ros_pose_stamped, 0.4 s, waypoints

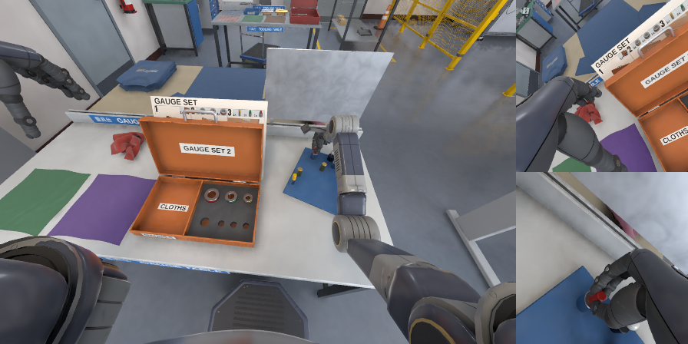R 674 -192 61, 0 0 -100, 100 -2 0, 6, tips 15 35 124, 24 56 126, 6 56 125, -10 40 59, -21 40 54. L 368 399 413, 0 0 -100, -100 0 0, 96, tips 15 12 123, 21 -106 124, 4 -106 125, -13 -107 122, -28 -104 102. Base. Head 5 52. Camera 108 8 606, 61 5 -79, 9 -100 0
right_pose: {position: {x: 0.6743, y: -0.1916, z: 0.0614}, orientation: {x: -0.713, y: -0.701, z: -0.001, w: 0.001}}
right_gripper: {position: 0.0061}
right_thumb: {thumb_x: 0.0145, thumb_y: 0.0348, thumb_z: 0.1241}
right_index: {index_x: 0.0242, index_y: 0.0555, index_z: 0.1256}
right_middle: {middle_x: 0.0060, middle_y: 0.0562, middle_z: 0.1250}
right_ring: {ring_x: -0.0099, ring_y: 0.0403, ring_z: 0.0591}
right_little: {little_x: -0.0214, little_y: 0.0401, little_z: 0.0537}
left_pose: {position: {x: 0.3679, y: 0.3995, z: 0.4133}, orientation: {x: 0.707, y: -0.707, z: 0.000, w: 0.001}}
left_gripper: {position: 0.0960}
left_thumb: {thumb_x: 0.0151, thumb_y: 0.0121, thumb_z: 0.1231}
left_index: {index_x: 0.0211, index_y: -0.1057, index_z: 0.1242}
left_middle: {middle_x: 0.0040, middle_y: -0.1062, middle_z: 0.1253}
left_ring: {ring_x: -0.0125, ring_y: -0.1069, ring_z: 0.1216}
left_little: {little_x: -0.0281, little_y: -0.1044, little_z: 0.1022}
base: {forward: 0.0000, left: 0.0000, turn_left: 0.000}
head: {pan: 0.088, tilt: 0.908}

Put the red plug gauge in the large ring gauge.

right_pose: {position: {x: 0.6644, y: -0.1925, z: 0.1114}, orientation: {x: -0.713, y: -0.701, z: -0.001, w: 0.000}}
right_gripper: {position: 0.0000}
right_thumb: {thumb_x: 0.0166, thumb_y: 0.0510, thumb_z: 0.1190}
right_index: {index_x: 0.0213, index_y: 0.0456, index_z: 0.1217}
right_middle: {middle_x: 0.0061, middle_y: 0.0483, middle_z: 0.1210}
right_ring: {ring_x: -0.0099, ring_y: 0.0418, ring_z: 0.0561}
right_little: {little_x: -0.0214, little_y: 0.0411, little_z: 0.0517}
left_pose: {position: {x: 0.3674, y: 0.3993, z: 0.4132}, orientation: {x: 0.707, y: -0.707, z: 0.000, w: 0.001}}
base: {forward: 0.0001, left: 0.0000, turn_left: 0.000}
head: {pan: 0.092, tilt: 0.901}
